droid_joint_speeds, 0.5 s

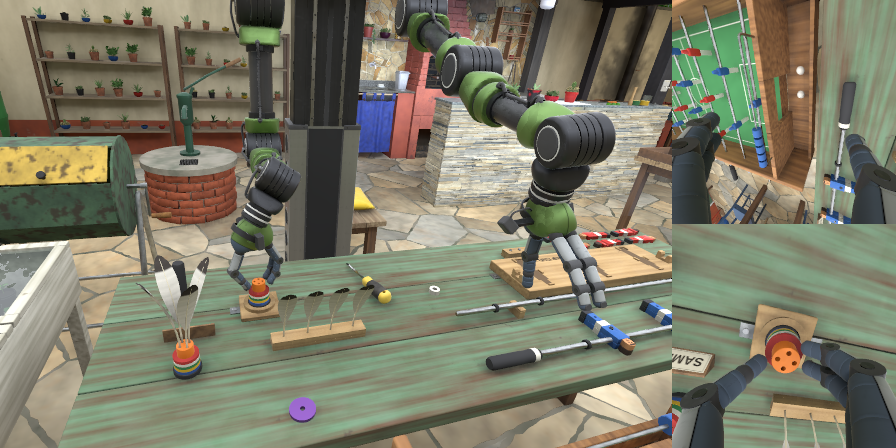R joints -1 -3 103 -33 -87 -113, 467 -264 79, -3 7 -100, -37 93 8, 35, tips 0 -26 145, 12 26 146, -12 26 146. L joints -5 65 20 -8 -102 1, 803 190 237, 41 10 -91, -91 13 -40, 126, tips 0 75 145, 12 -74 147, -12 -74 147. Torso joints 756. Base. Camera 1215 -296 571, -87 24 -42, 24 97 6

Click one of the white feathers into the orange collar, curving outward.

[0.21, 0.38, 0.10, 0.65, -0.32, -0.90, 0.71, 0.000, -0.002, 0.000, 0.000, 0.000, 0.000, 0.000, 0.000, 0.000, 0.00, 0.01, -0.02, 0.00, 0.01, 0.00, 0.00, 0.000, 0.000, 0.000, 0.000, 0.000, 0.000, 0.000, 0.000, 0.000, 0.000, 0.000, 0.000, 0.000]
